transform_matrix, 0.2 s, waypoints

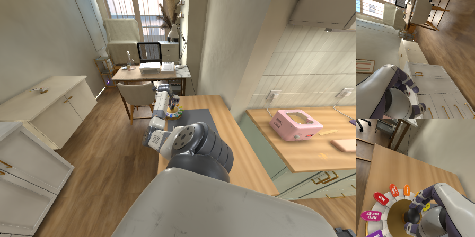R 344 -790 88, 1 1 -100, -17 -98 -1, 25, tips 17 26 125, 24 66 126, 7 67 125, -10 41 58, -22 41 52. L 480 339 324, 55 15 -82, -35 93 -6, 12, tips 15 -28 125, 16 -66 126, 7 -43 74, -10 -40 66, -22 -39 59. Base. Head -73 42. Camera 75 -80 640, 22 -71 -67, -96 -29 0
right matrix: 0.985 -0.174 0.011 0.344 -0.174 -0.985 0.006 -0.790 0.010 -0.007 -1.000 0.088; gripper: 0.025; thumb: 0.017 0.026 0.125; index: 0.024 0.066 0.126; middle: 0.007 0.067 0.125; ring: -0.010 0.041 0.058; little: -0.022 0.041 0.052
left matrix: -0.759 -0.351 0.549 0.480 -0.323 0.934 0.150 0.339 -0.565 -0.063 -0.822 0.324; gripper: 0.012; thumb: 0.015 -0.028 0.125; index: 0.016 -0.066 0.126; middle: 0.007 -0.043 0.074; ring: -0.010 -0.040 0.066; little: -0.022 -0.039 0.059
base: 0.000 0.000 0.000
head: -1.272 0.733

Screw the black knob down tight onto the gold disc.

right matrix: 0.763 -0.646 0.004 0.342 -0.646 -0.763 0.007 -0.790 -0.001 -0.007 -1.000 0.087; gripper: 0.011; thumb: 0.017 0.035 0.123; index: 0.023 0.061 0.125; middle: 0.006 0.062 0.124; ring: -0.010 0.042 0.058
left matrix: -0.759 -0.350 0.549 0.480 -0.323 0.934 0.149 0.339 -0.566 -0.064 -0.822 0.324; thumb: 0.015 -0.027 0.125; index: 0.015 -0.066 0.126; ring: -0.010 -0.040 0.065; little: -0.021 -0.039 0.059
head: -1.269 0.733
